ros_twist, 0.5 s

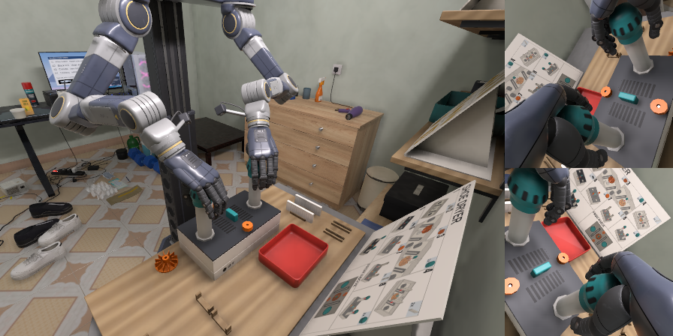R 481 -277 180, 0 0 -100, 91 42 0, 60, tips 15 9 125, 21 85 125, 4 85 125, -12 86 122, -28 88 109. L 480 -103 180, 0 0 -100, -80 60 0, 61, tips 15 -9 124, 21 -85 125, 4 -85 125, -12 -86 122, -28 -88 109. Base. Camera 864 -536 529, -59 65 -48, 73 69 4

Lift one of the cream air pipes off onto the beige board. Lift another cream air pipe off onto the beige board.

right_twist: {linear: {x: 0.000, y: 0.000, z: 0.000}, angular: {x: 0.00, y: 0.00, z: 0.00}}
right_gripper: {position: 0.044}
right_thumb: {thumb_x: 0.000, thumb_y: 0.017, thumb_z: 0.000}
right_index: {index_x: 0.000, index_y: -0.021, index_z: 0.000}
right_middle: {middle_x: -0.001, middle_y: -0.021, middle_z: 0.000}
right_ring: {ring_x: 0.000, ring_y: -0.019, ring_z: 0.000}
right_little: {little_x: 0.000, little_y: -0.021, little_z: 0.000}
left_twist: {linear: {x: 0.000, y: 0.000, z: 0.000}, angular: {x: 0.00, y: 0.00, z: 0.00}}
left_gripper: {position: 0.044}
left_thumb: {thumb_x: 0.000, thumb_y: -0.018, thumb_z: 0.000}
left_index: {index_x: 0.000, index_y: 0.019, index_z: 0.000}
left_middle: {middle_x: 0.000, middle_y: 0.020, middle_z: 0.000}
left_ring: {ring_x: 0.000, ring_y: 0.019, ring_z: 0.000}
left_little: {little_x: 0.000, little_y: 0.016, little_z: 0.000}
cmd_vel: {linear: {x: 0.000, y: 0.000}, angular: {z: 0.000}}
